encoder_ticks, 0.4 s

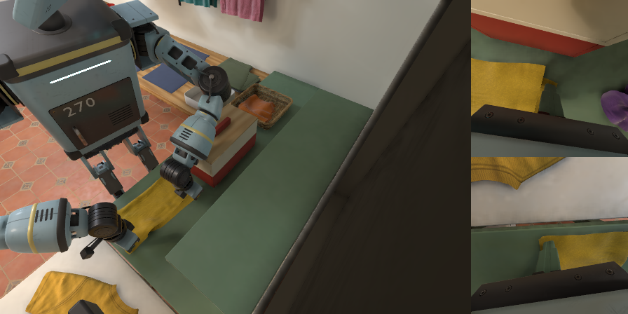R joints 88 37 -104 98 -107 69 -42, 441 -180 14, 0 1 -100, -95 -31 0, 0. L joints 96 13 -116 87 -99 76 -4, 436 99 15, -3 25 -97, 99 14 0, 0. Torso joints 487. Base. Camera 872 -122 817, -44 45 -78, 70 71 1
3051,2467,870,3162,826,2831,1569,0,3143,2201,728,3033,920,2914,1999,0,487,0,0,2048

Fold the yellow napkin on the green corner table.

3051,2467,870,3161,825,2830,1569,0,3146,2224,722,3055,913,2910,2001,0,486,0,0,2048
